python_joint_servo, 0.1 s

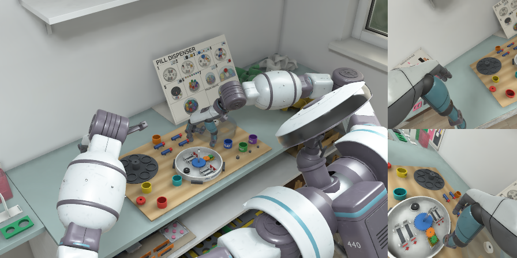R joints 123 51 -86 118 65 -64 43, 728 -104 80, -1 -1 -100, 89 46 -1, 44, tips 22 13 153, 21 101 155, 9 54 93. L joints 125 81 -59 125 82 -88 43, 613 383 288, 0 0 -100, -100 0 0, 119, tips 22 14 152, 30 -130 154, 6 -130 154. Torso joints 275. Base. Camera -297 808 1147, 61 -52 -59, -65 -76 0
right.servo_j([2.155, 0.898, -1.507, 2.052, 1.131, -1.122, 0.759])
right.gripper.move(0.044)
right.move_thumb(0.022, 0.013, 0.153)
right.move_index(0.021, 0.101, 0.155)
right.move_middle(0.009, 0.054, 0.093)
left.servo_j([2.181, 1.410, -1.022, 2.185, 1.422, -1.535, 0.750])
left.gripper.move(0.119)
left.move_thumb(0.022, 0.014, 0.152)
left.move_index(0.030, -0.130, 0.154)
left.move_middle(0.006, -0.130, 0.154)
torso.move(0.275)
base.move(0.000, 0.000, 0.000)

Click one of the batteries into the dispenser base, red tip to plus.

right.servo_j([2.146, 0.877, -1.493, 1.906, 1.381, -0.991, 0.286])
right.gripper.move(0.039)
right.move_thumb(0.022, 0.017, 0.153)
right.move_index(0.021, 0.097, 0.155)
left.servo_j([2.181, 1.409, -1.021, 2.184, 1.423, -1.536, 0.749])
